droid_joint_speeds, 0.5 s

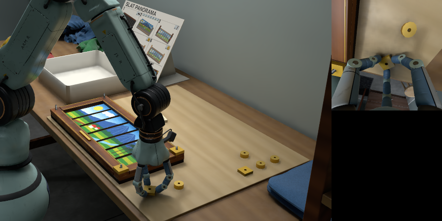R joints 52 17 122 16 35 35, 226 -315 830, 0 1 -100, -17 -98 -1, 31, tips 0 -23 146, 17 11 146, -23 14 146. Torso joints 177. Base. Camera -339 -1215 1561, 51 75 -43, 83 -55 2

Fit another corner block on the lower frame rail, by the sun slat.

[-0.01, -0.33, -0.05, -0.13, 0.38, 0.03, 0.88, 0.000, -0.002, 0.001, 0.005, 0.003, 0.001, -0.004, 0.003, 0.002, 0.000, 0.000, 0.000, 0.000]
